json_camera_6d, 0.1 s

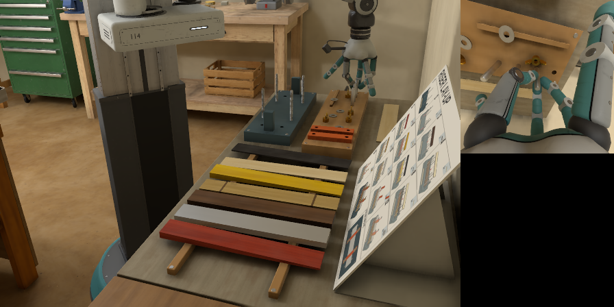R 401 -217 1428, 5 90 44, 89 -24 39, 7, tips 0 -10 146, 108 -35 134, 7 9 146, -7 9 146, -108 -35 134. Camera 491, -5 -90 -44
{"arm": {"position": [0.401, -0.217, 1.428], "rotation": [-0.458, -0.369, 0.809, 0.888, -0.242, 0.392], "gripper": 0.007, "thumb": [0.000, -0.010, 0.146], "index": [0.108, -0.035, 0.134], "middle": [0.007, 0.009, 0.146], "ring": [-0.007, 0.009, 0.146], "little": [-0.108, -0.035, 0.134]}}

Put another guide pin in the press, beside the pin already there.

{"arm": {"position": [0.400, -0.221, 1.426], "rotation": [-0.458, -0.369, 0.809, 0.888, -0.242, 0.392], "gripper": 0.000, "thumb": [0.000, -0.003, 0.141], "index": [0.102, -0.033, 0.138], "middle": [0.003, 0.003, 0.142], "ring": [-0.003, 0.004, 0.143], "little": [-0.102, -0.033, 0.138]}}
